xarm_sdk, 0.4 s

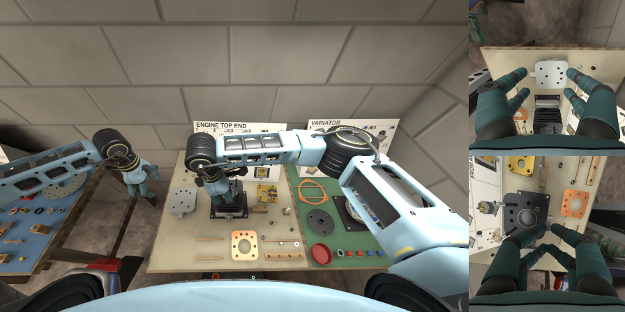R 346 35 1047, 1 -17 -98, -99 -16 2, 5, tips 18 -8 132, 19 13 132, -19 7 130, -19 -5 131. L 399 313 1008, 0 -1 -100, 100 1 0, 57, tips 18 36 131, 19 -37 131, -19 -36 131, -19 37 131. Base. Head 0 52. Camera 129 3 1526, 62 0 -79, 0 -100 0
right.set_servo_cartesian([345.9, 35.3, 1046.7, 178.9, -9.9, -80.7])
right.set_gripper_position(36)
right.move_thumb(18.5, -7.8, 131.6)
right.move_index(18.6, 13.0, 131.8)
right.move_middle(-18.6, 6.5, 130.0)
right.move_ring(-18.6, -5.0, 131.1)
left.set_servo_cartesian([399.2, 312.5, 1007.7, -179.9, 0.4, 90.4])
left.set_gripper_position(434)
left.move_thumb(18.2, 36.4, 130.6)
left.move_index(18.6, -36.8, 130.9)
left.move_middle(-18.6, -36.3, 130.9)
left.move_ring(-18.6, 36.7, 131.2)
base.move(0.0, 0.0, 0.0)
head.move(-0.1, 51.6)

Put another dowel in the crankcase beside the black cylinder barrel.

right.set_servo_cartesian([396.3, 100.6, 1023.8, 179.7, -12.6, -88.5])
right.set_gripper_position(0)
right.move_thumb(18.5, 0.8, 127.7)
right.move_index(18.6, 0.4, 126.9)
right.move_middle(-18.6, -0.9, 126.6)
right.move_ring(-18.6, 4.1, 126.9)
left.set_servo_cartesian([397.3, 327.7, 1003.6, -179.9, 0.1, 90.4])
left.set_gripper_position(435)
left.move_thumb(18.2, 36.6, 130.6)
left.move_index(18.6, -37.7, 130.8)
left.move_middle(-18.6, -36.4, 130.8)
left.move_ring(-18.6, 37.1, 131.3)
